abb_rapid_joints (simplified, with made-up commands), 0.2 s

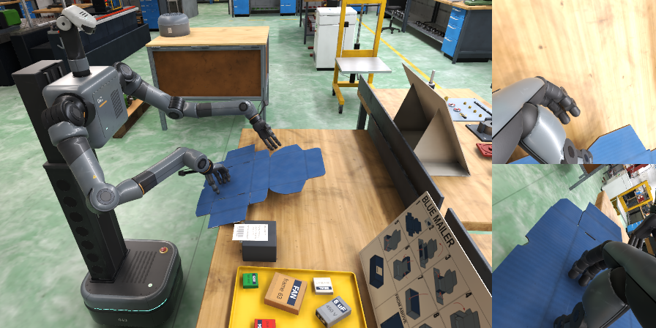R joints 23 32 -47 106 41 -54 -35, 531 -17 10, 34 -4 -94, 12 99 0, 55, tips 17 11 124, 27 83 125, 6 83 125, -16 83 121. L joints 38 25 -7 60 53 -58 106, 774 255 85, 53 -81 -23, -26 -41 87, 48, tips 17 -14 124, 26 -79 124, 6 -79 124, -15 -79 121. Torso joints 675. Base. Camera 764 -1158 843, -8 84 -53, 100 8 -4
T_ROB_R: MoveAbsJ [22.8,32.0,-47.1,106.0,41.2,-54.4,-35.2], v10, fine, tool0;
T_ROB_R: g_MoveTo 55.3;
T_ROB_R: Set_thumb [17.0,11.2,124.0];
T_ROB_R: Set_index [26.9,83.2,125.0];
T_ROB_R: Set_middle [5.6,82.8,124.5];
T_ROB_R: Set_ring [-15.8,83.3,121.1];
T_ROB_L: MoveAbsJ [37.7,24.8,-7.0,59.7,52.9,-57.7,105.7], v10, fine, tool0;
T_ROB_L: g_MoveTo 48.1;
T_ROB_L: Set_thumb [16.5,-14.5,123.5];
T_ROB_L: Set_index [26.5,-79.1,124.5];
T_ROB_L: Set_middle [5.6,-79.1,124.2];
T_ROB_L: Set_ring [-15.5,-79.4,121.1];
Set_torso [675.0];
Set_base [0.0,0.0,0.0];

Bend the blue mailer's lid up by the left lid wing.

T_ROB_R: MoveAbsJ [22.8,31.9,-47.2,105.9,41.0,-54.5,-35.2], v10, fine, tool0;
T_ROB_R: g_MoveTo 55.5;
T_ROB_R: Set_thumb [17.0,10.9,124.0];
T_ROB_R: Set_index [26.8,82.9,124.0];
T_ROB_R: Set_middle [5.6,83.2,124.5];
T_ROB_R: Set_ring [-16.2,83.0,121.1];
T_ROB_L: MoveAbsJ [38.1,24.0,-7.4,58.1,52.3,-56.3,105.7], v50, fine, tool0;
T_ROB_L: g_MoveTo 48.5;
T_ROB_L: Set_thumb [16.7,-15.1,123.6];
T_ROB_L: Set_index [26.2,-79.3,124.5];
T_ROB_L: Set_middle [5.6,-78.8,124.3];
T_ROB_L: Set_ring [-15.8,-79.2,121.1];
